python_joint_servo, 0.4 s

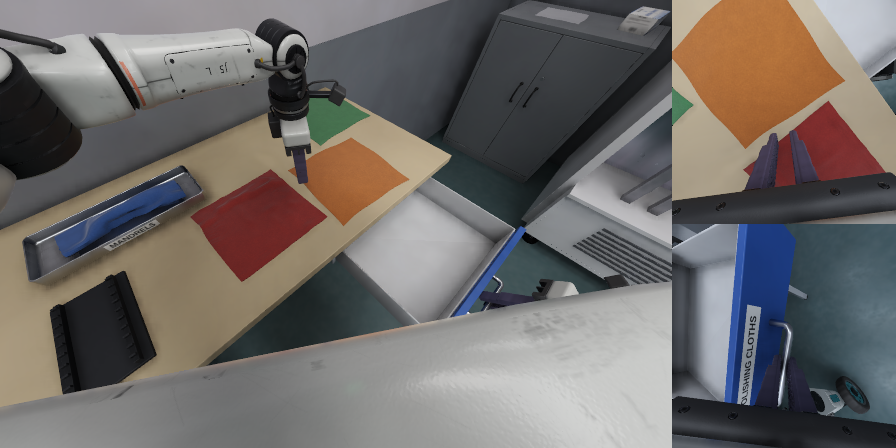R joints 46 111 -115 123 -141 -7 -77, 225 -405 754, 48 31 -82, -69 -45 -57, 12. L joints 97 2 -103 60 -81 81 -32, 559 -2 922, 7 1 -100, -100 -3 -7, 20. Torso joints 352. Base. Head -10 56. Camera 140 -12 1309, 55 -10 -83, -17 -98 0
right.servo_j([0.809, 1.936, -1.999, 2.148, -2.467, -0.114, -1.343])
right.gripper.move(0.012)
left.servo_j([1.700, 0.037, -1.796, 1.045, -1.410, 1.415, -0.551])
left.gripper.move(0.020)
torso.move(0.352)
base.move(0.000, 0.000, 0.000)
head.move(-0.176, 0.976)

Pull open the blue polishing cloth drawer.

right.servo_j([0.795, 1.954, -2.013, 2.140, -2.472, -0.143, -1.347])
right.gripper.move(0.000)
left.servo_j([1.700, 0.038, -1.796, 1.048, -1.411, 1.415, -0.549])
head.move(-0.176, 0.974)
